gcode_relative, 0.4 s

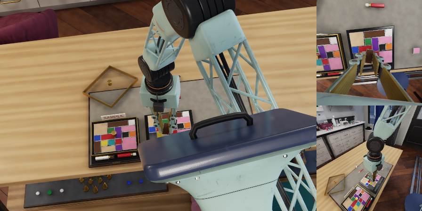R 670 307 878, 0 -2 -100, -23 -97 1, 25. Base. Camera -291 300 2301, 60 1 -80, -9 -99 -8

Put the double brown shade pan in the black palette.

G91 G1 X-13.5 Y40.7 Z-10.6 A-0.1 B-0.1 C11.3 S21.1
